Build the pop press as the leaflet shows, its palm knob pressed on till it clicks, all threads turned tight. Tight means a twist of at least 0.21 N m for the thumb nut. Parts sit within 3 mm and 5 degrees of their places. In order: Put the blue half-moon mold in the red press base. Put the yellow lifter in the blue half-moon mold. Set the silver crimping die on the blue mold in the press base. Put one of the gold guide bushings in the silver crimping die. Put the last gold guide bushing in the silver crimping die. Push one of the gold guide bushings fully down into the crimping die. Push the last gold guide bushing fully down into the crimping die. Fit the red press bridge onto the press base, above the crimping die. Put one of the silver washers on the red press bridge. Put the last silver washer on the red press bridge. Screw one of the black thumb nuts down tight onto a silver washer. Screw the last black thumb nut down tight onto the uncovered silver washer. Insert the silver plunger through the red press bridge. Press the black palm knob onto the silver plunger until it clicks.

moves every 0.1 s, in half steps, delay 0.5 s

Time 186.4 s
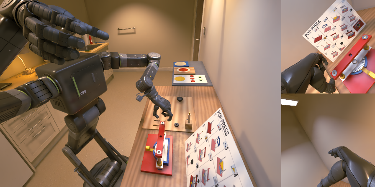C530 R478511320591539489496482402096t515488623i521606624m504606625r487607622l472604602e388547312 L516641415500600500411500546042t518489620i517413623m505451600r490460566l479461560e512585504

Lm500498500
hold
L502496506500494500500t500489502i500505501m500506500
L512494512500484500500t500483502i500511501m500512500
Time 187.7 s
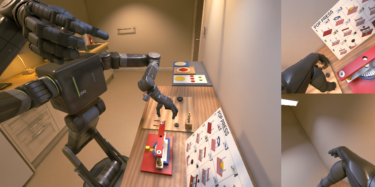C530 R478511320591539489496482402096t515488623i521606624m504606625r487607622l472604602e388547312 L522641422500600500402500521061t515490625i524414626m506414625r490460566l479461560e512585505

L531522533500458500500t500496499m500503499r500500499l500500499
L529526531500458500500t500499500m500501500r501500500l501500500
L527530529500458498500r500500501e500510488
L525534527500458500500t500501500r500500501e501512482
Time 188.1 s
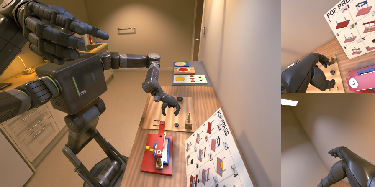C530 R478511320591539489496482402096t515488623i521606624m504606625r487607622l472604602e388547312 L530644428500600500400500492047t515484625i524422626m506423625r490460566l479461560e512587505

L521538525502458500500e499520482
L517540521500458500500e497528478
L513542517500458498500
L508544510500464498500
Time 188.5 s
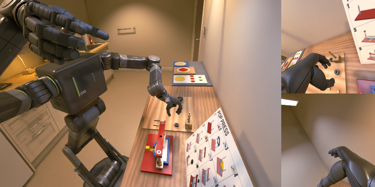C530 R478511320591539489496482402096t515488623i521606624m504606625r487607622l472604602e388547312 L536649435500600500407500464042t515481624i524425626m506425625r490460566l479461559e511590505

L502546506500472500500
L500534502500484500500
L498518502
hold
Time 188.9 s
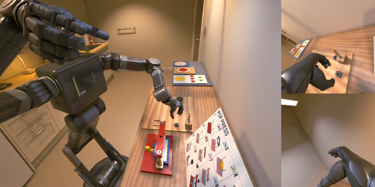C530 R478511320591539489496482402096t515488623i521606624m504606625r487607622l472604602e388547312 L540657439500600500421500438042t515482624i524425626m506425625r490460567l479461560e511594501

hold
hold
L500522500
L502546498
